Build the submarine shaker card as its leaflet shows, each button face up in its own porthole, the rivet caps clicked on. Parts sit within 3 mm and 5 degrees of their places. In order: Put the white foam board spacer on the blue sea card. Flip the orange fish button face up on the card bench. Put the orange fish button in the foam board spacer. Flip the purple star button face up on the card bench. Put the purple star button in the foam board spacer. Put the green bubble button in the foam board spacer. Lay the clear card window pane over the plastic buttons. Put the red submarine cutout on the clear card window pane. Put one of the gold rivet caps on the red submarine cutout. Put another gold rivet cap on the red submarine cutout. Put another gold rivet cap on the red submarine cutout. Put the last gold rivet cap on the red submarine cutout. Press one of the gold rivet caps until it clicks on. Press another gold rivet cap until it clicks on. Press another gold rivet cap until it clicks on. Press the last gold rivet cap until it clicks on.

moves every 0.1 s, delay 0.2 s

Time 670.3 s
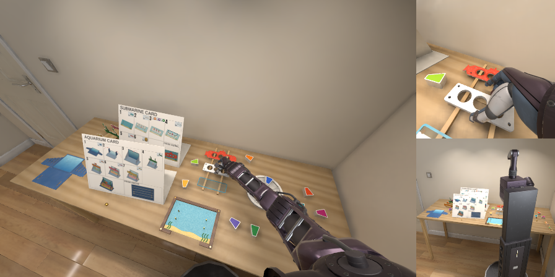C546 R513681371451586515529500596044t513500604i513577607m505537563r491533555l482533550e554616287

R500506499t500516501i500493501m500500498r500501499l500500499
Rt499500500i500503499m500500499r500500501l500500499
Rt500496499i500503498r500500501l500499500
Rt500492499i500506498m500500501l500500501
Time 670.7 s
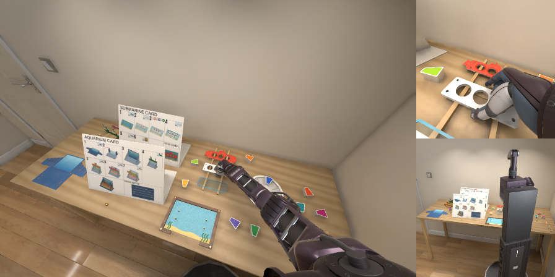C546 R513686371451586515529500596035t513508606i513575607m505537562r491534555l482533550e550616288

Ri500505498
Ri500504498
Ri500504498
Rt500513501i500495501m500500499r500500499l501500499
Rt501530498i501478500m500500497r500500497l501500498
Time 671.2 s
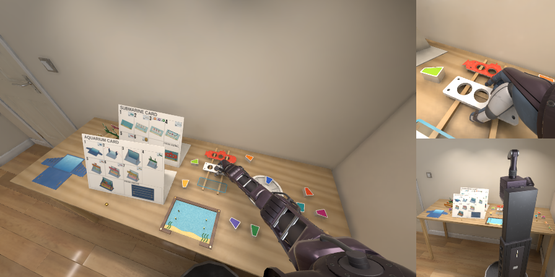C546 R513686371451586515530500596044t513500605i513577607m505537563r491534556l482533551e550616288

Rt503542491i503462495
R499499499t500495499i500510498m500500501r500500501l500500501
Rt500502499i499503499m500500501r500501500l500501500
R499499499t501504499i499498500m500500497r500500498l500500498
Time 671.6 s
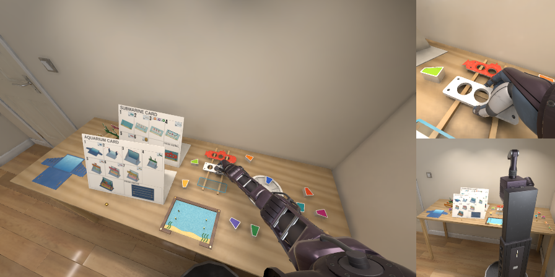C546 R513686371451586515530500596029t513512605i514571608m505537560r492534554l482533549e550616288

Rt500500501i499495499m500500497
Rt500503500i500497499m500500497r500500498l501500498
R499499499t500502500i500502499m500500497r500500498l501500498
R500490497t500502499i500504499m500500498r500501498l500501498
